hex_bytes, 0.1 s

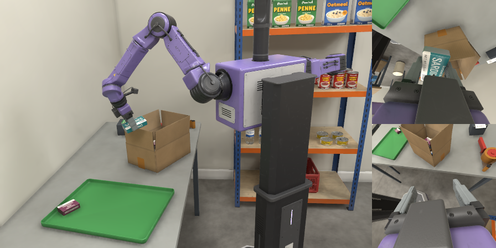R 272 478 1701, -77 61 -18, -23 0 97, 94. L -272 500 1378, 26 91 32, -51 -16 85, 58. Base. Camera 777, -2 35 94, 100 4 0

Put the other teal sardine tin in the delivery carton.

80080080080080080001372B91E82485B8189446E0800800800
